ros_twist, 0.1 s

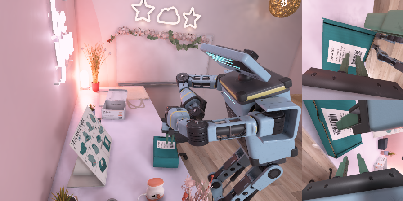R 440 -106 114, 73 0 -68, 68 1 73, 27. L 463 -14 94, 1 0 -100, -100 -1 -1, 20. Base. Camera 608 1054 839, -1 -92 -40, -100 -1 5

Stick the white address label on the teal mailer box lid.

right_twist: {linear: {x: 0.020, y: -0.176, z: 0.028}, angular: {x: 0.06, y: 0.63, z: -0.02}}
right_gripper: {position: 0.030}
left_twist: {linear: {x: -0.002, y: -0.004, z: -0.064}, angular: {x: 0.00, y: 0.00, z: 0.00}}
left_gripper: {position: 0.020}
cmd_vel: {linear: {x: 0.000, y: 0.000}, angular: {z: 0.00}}
